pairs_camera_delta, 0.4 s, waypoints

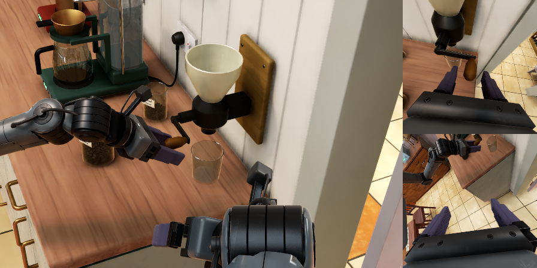R -9 149 838, -39 15 91, 90 24 35, 94. L -66 31 1293, 68 27 68, 45 58 -68, 56. Camera 1013, 5 -78 -62

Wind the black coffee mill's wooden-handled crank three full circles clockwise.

R: position x=-1 y=+0 z=+0 rotation rx=+0.0 ry=+0.0 rz=+0.0 | L: position x=+13 y=+0 z=+6 rotation rx=-0.8 ry=+0.2 rz=+1.0
